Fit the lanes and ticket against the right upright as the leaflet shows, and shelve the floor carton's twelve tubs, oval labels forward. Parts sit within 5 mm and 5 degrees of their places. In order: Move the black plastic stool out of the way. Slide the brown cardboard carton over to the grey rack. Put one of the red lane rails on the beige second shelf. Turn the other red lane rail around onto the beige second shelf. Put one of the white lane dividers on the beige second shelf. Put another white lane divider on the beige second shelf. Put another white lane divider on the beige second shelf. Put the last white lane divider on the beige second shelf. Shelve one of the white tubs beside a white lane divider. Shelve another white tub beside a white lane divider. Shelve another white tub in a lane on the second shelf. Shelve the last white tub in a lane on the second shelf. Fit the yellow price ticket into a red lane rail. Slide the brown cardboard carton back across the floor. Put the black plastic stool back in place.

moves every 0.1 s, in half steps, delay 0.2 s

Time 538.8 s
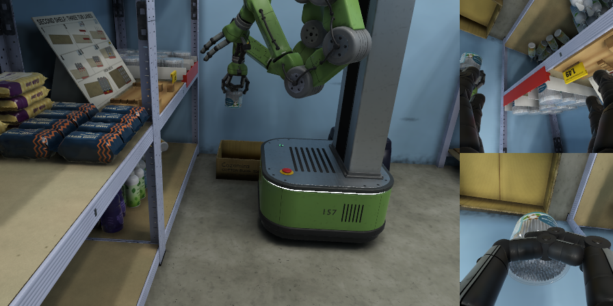C523 R506610686493599512401495483000t518527596i518497618m482548647r482452647e564571629 L494557597457578546418487445126t518574647i518426647m482426647r482574647e558564532

R448370492515432517500
R455366493518432516500
R459366494521432516500
R459370491523432516500
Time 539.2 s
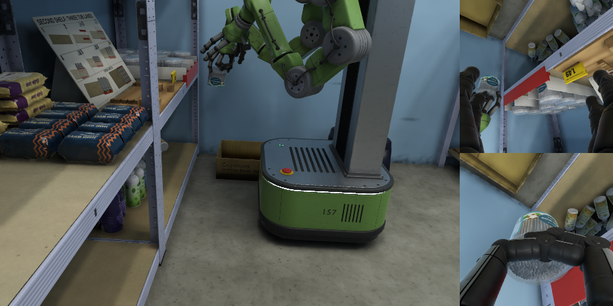C523 R490584685477596515422491438000t518527595i518497618m482548647r482452647e557563634 L494557597457578546418487445126t518574647i518426647m482426647r482574647e558564532

R457378490526432512500
R446406488524432498500
R437438489522432484500
R430470486518434474500
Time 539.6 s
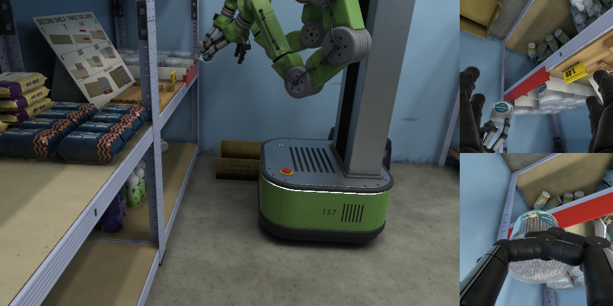C523 R481557683460591514463498407000t518527596i518497618m482548647r482452647e551551638 L494557597457578546418487445126t518574647i518426647m482426647r482574647e558564532

R428490485513436467500
R428504485508436463500
R430510486505436464500
R434512487500442467500
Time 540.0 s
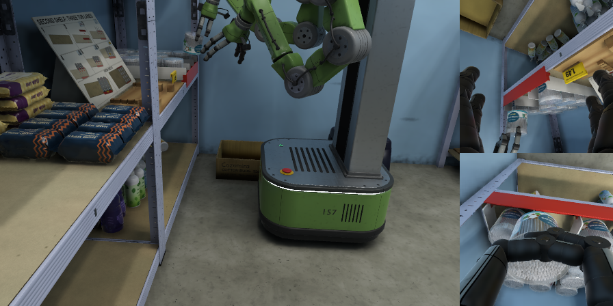C523 R466549680472596508512512401000t518527595i518497618m482548647r482452647e538533642 L494557597457578546418487445126t518574647i518426647m482426647r482574647e558564532

R443510489498452473500
R461506492499466482500
R476502494499478489500
R490500497499488494500
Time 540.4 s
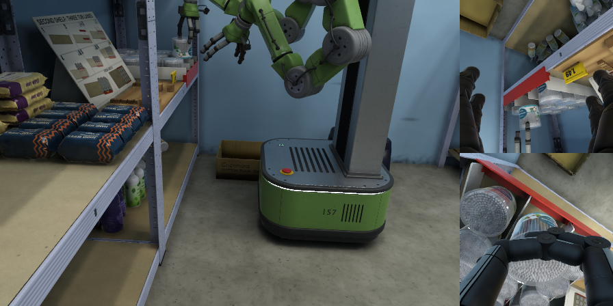C523 R453552677495600501554503416000t518527596i518497618m482548647r482452647e521517646 L494557597457578546418486445126t518574647i518426647m482426647r482574647e558564532

R497500498500496500500
hold
hold
hold
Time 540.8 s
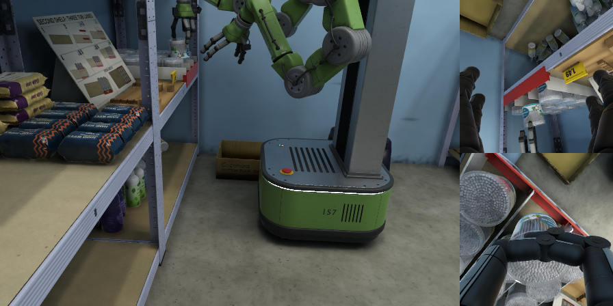C523 R450552677501600500563499422000t518528595i518497618m482548647r482452647e517512646 L494557597457578546418487445126t518574647i518426647m482426647r482574647e558564532

hold
R503516502494504511500
R506534505489506517500
R508548503492504514500
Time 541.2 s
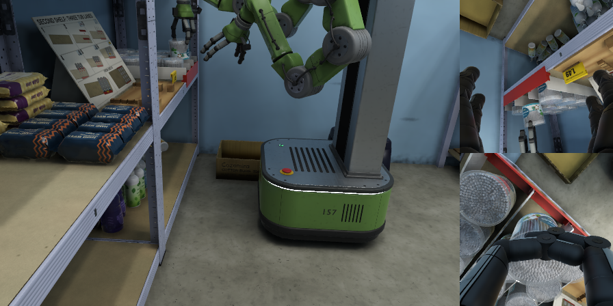C523 R450553676500600500563500422000t518527596i518497618m482548647r482452647e517513646 L494557597457578546418487445126t518574647i518426647m482426647r482574647e558564532

R503548500
R498544499
R497534498500500500500
R497522498
